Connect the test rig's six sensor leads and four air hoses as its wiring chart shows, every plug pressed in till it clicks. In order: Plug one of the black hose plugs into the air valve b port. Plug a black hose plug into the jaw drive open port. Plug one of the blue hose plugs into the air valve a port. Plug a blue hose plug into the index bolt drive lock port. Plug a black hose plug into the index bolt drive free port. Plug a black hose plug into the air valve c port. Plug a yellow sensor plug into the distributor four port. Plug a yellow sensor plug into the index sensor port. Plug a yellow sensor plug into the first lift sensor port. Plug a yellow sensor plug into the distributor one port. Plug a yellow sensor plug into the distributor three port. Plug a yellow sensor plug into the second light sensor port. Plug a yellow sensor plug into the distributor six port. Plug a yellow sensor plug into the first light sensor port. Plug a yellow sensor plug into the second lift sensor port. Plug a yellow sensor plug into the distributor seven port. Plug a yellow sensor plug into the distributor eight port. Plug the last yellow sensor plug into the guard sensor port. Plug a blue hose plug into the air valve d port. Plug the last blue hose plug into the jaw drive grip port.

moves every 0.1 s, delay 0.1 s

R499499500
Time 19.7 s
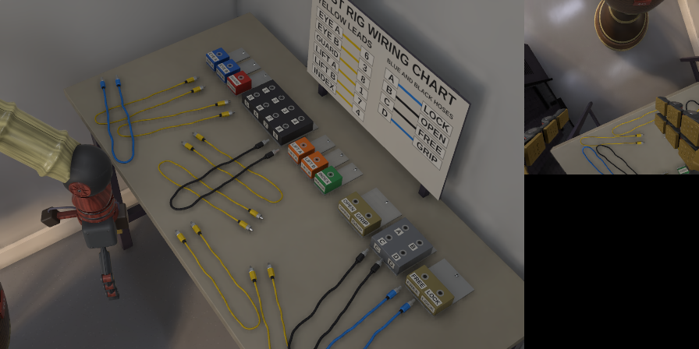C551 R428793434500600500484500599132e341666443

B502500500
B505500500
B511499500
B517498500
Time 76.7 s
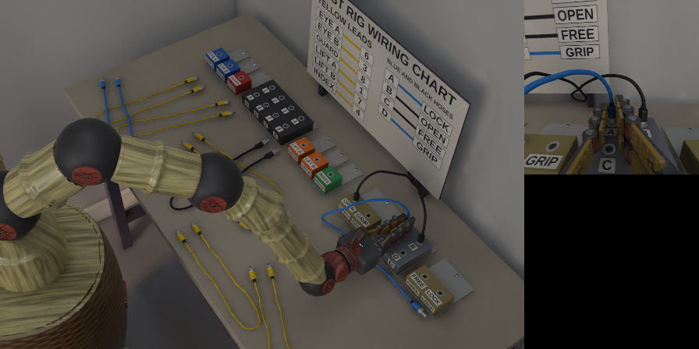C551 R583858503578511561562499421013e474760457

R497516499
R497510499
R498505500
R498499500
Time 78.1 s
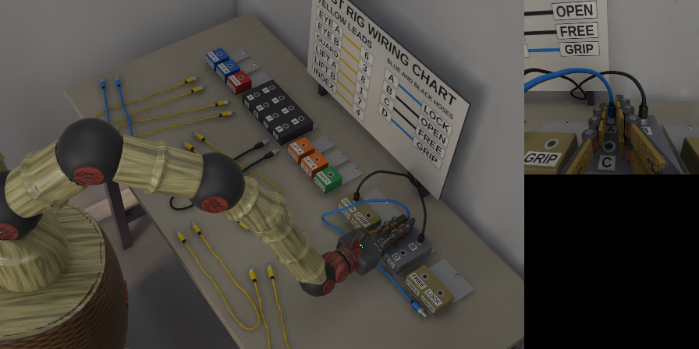C551 R583859503578513561561499421016e474760457

hold
Re495507499
R494496495
R485494488
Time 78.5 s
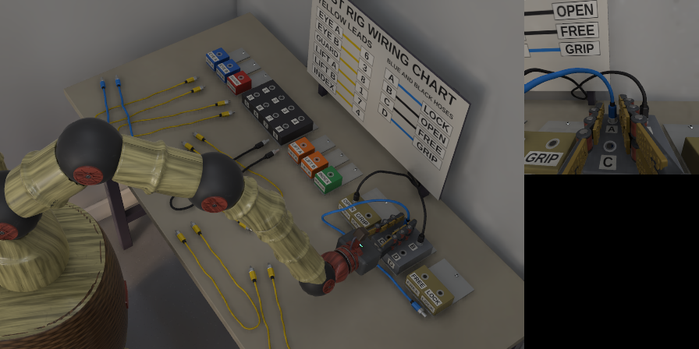C551 R583859503578513561562499421025e474760457

R477484481499498500500
R473470477497495501500
R475457478493490502500
R478452480489485504500
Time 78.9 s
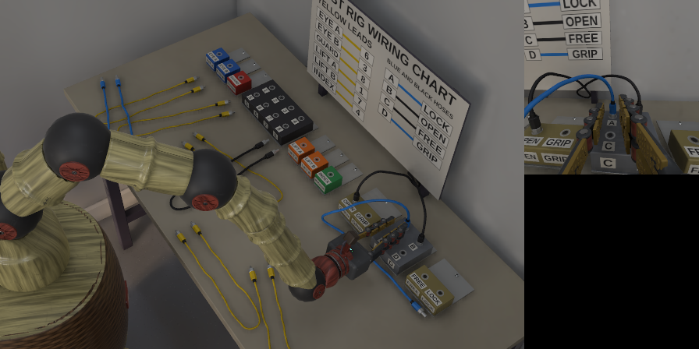C551 R575853496576515563564498423025e470750452

R484453482485482505488
R488457482482480506500
R492464481480479506500
R498470477478480506500
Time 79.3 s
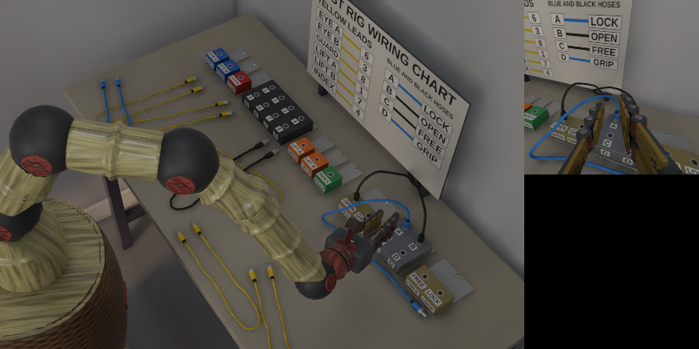C551 R567834489559533574580489441025e464727443

R504480474477481505500
R511488474476481504500
R514500475476481503500
R515509479476482501500
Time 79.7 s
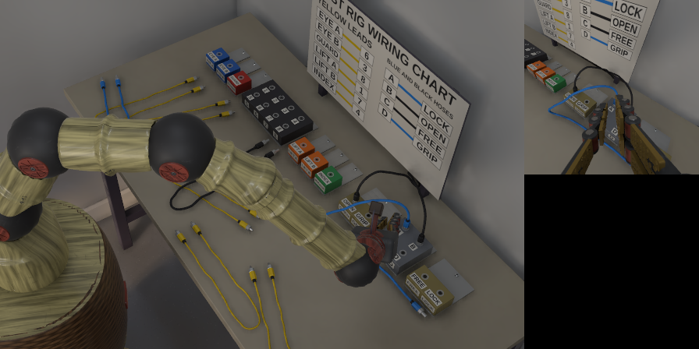C551 R568826479534560572594481471013e465716439

R511517484475482500500
R508521490475482498500
R504525495476482496500
R501529498476482495500
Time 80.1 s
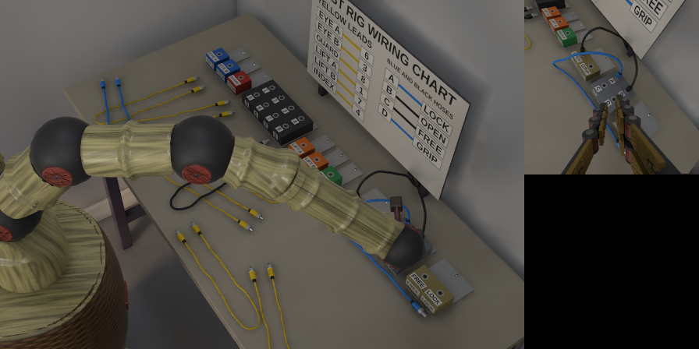C551 R573833472517583554597478504013e472719442

R500532501477483493500
R499534502478484492500
R498534502481486492500
R497532502484488493500
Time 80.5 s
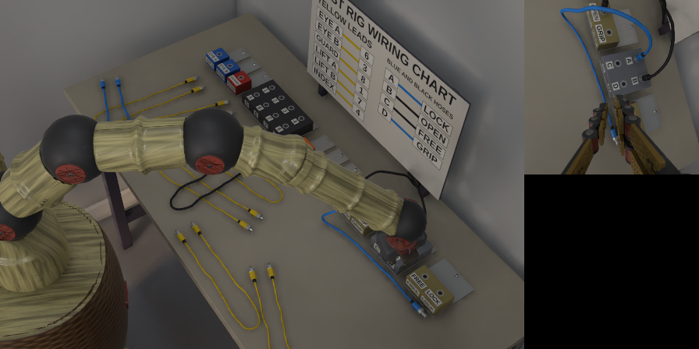C551 R574847471514595529590476536013e475724451

R497528502488491494500
R499521501492494496500
R499512500496497498500
R499505500
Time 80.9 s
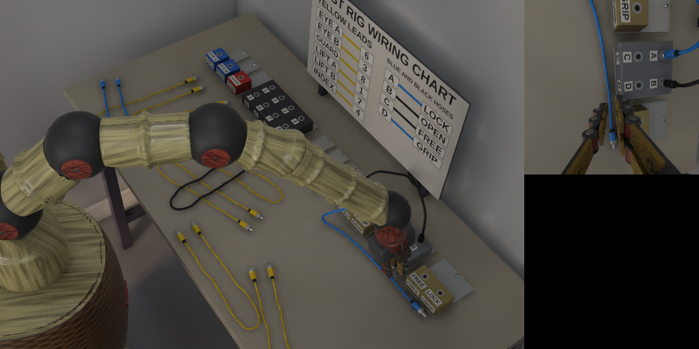C551 R573859472518597514583478552013e476728457

hold
R499498499500500499500
hold
hold
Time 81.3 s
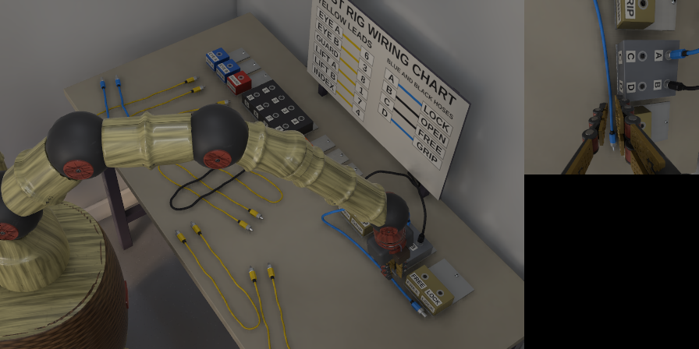C551 R573861472519597513582477553013e476729457

R499504500
R500510501499500500500
R500514501500500499500
R501513501
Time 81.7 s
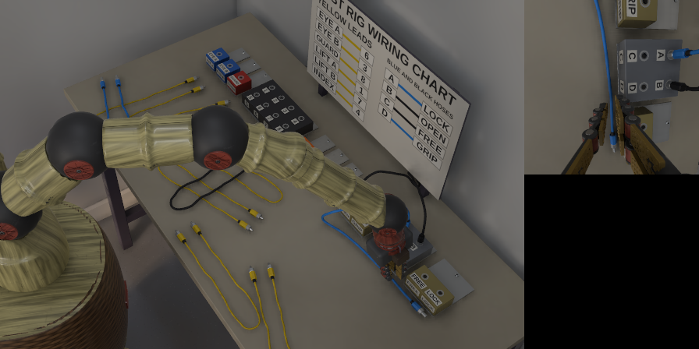C551 R573863472519597512582478553013e477731458

R499513500
R499511500
R499507500500500499500
R499505499
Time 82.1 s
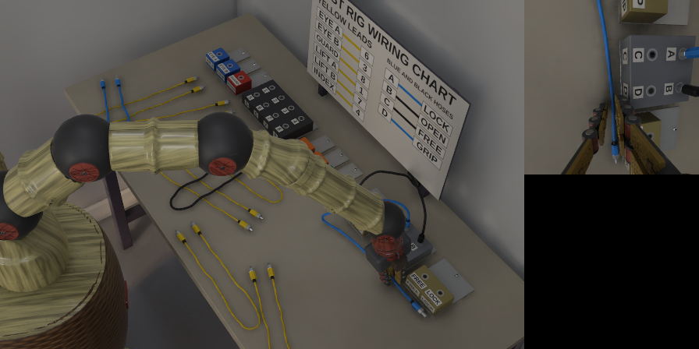C551 R574869473520597513582477553013e478735458

R499503499
R499503499
R498504499498500503500
R497505498496500506500
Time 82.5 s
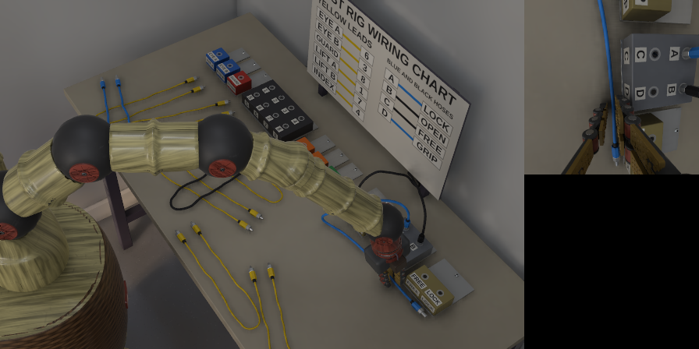C551 R574870473520597513581476553013e479736458

R497505498495500509500
R496505497494500509487
R496504498496500506500
hold
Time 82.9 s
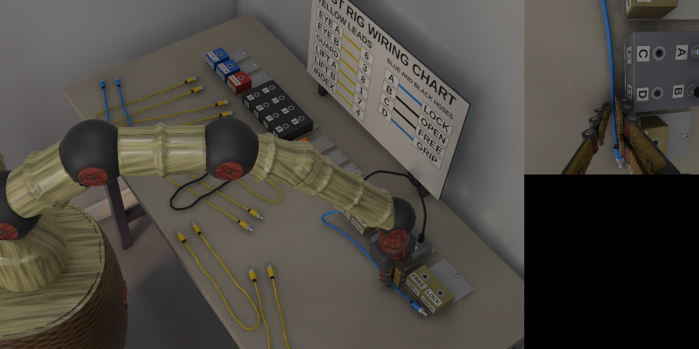C551 R574871472509599506583489554012e482740460

hold
hold
hold
hold
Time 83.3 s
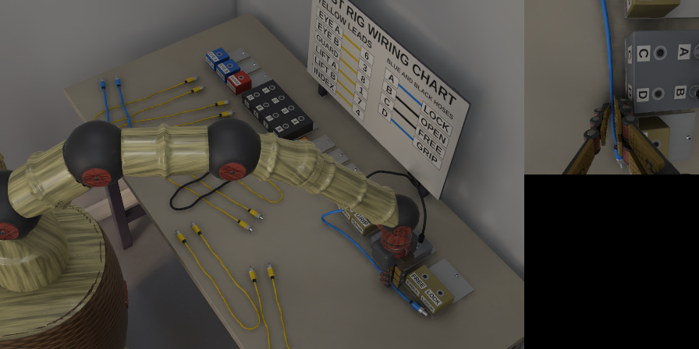C551 R574871472508600505584491554008e482741460

hold
R496502498
R495500497499500501500
R494497496498500502500
R493494496498500502500
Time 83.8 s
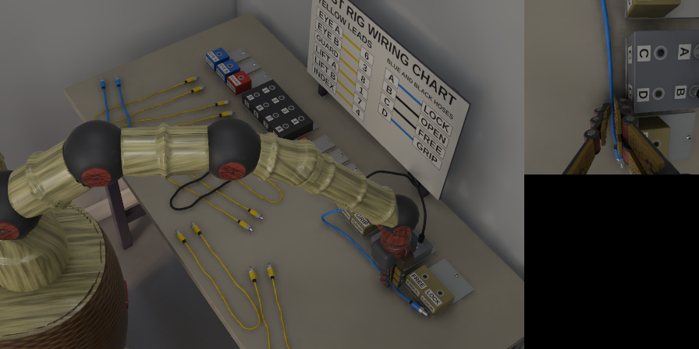C551 R573871472507600504584491554008e482741460

R493491496499500502500
R495492497
hold
hold
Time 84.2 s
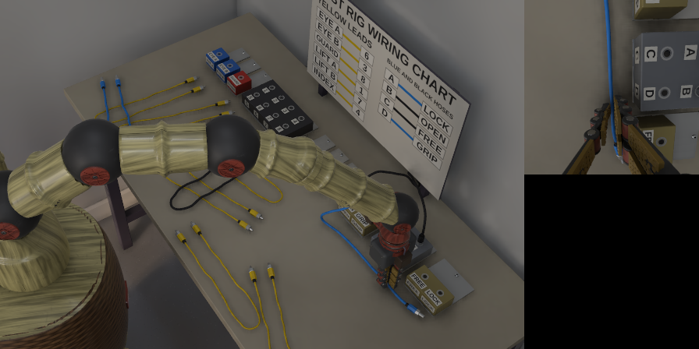C551 R571869471505600503584494554008e481739460

hold
hold
hold
hold
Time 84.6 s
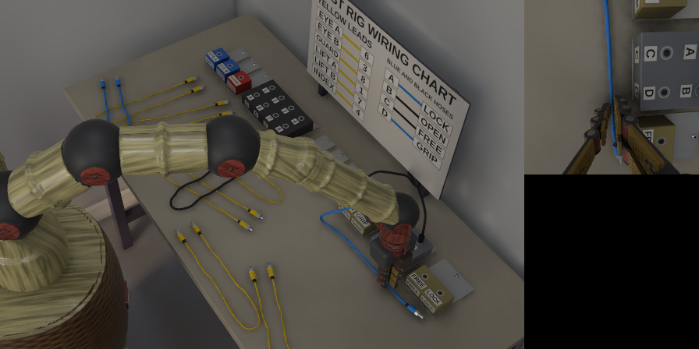C551 R571869471505600503584495554008e481739460

R498498499
R494496497
R488495494500500501500
R482494491499500501500
